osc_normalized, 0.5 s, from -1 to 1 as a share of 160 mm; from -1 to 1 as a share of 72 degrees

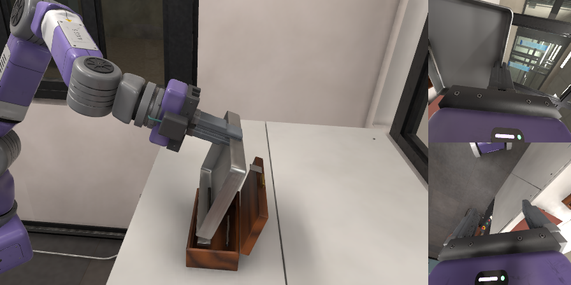R 427 46 213, 0 0 -100, 0 100 0, 94. L 528 447 198, 62 71 -33, 22 24 94, 2. Camera 878 86 469, -64 59 -49, 66 75 4

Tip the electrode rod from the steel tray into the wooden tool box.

[0.000, 0.000, 0.000, 0.000, 0.000, 0.000, -1.00, 0.032, -0.011, 0.004, 0.013, -0.014, -0.030, 1.00]
